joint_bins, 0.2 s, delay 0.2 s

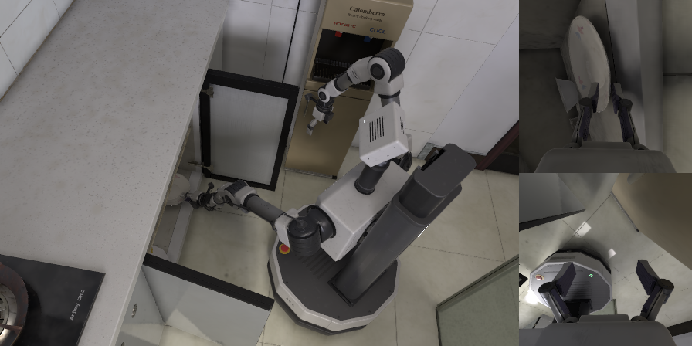R joints 155 -1 126 0 -29 0, 436 -247 525, -1 0 -100, 0 -100 0, 96. L joints 66 -2 42 32 34 -106, 727 286 98, 78 27 -57, -54 -19 -82, 22. Torso joints 165. Camera -174 810 1832, 37 -44 -82, -66 -74 10

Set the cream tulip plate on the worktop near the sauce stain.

128 128 128 128 128 128 255 124 128 117 134 122 121 59 128
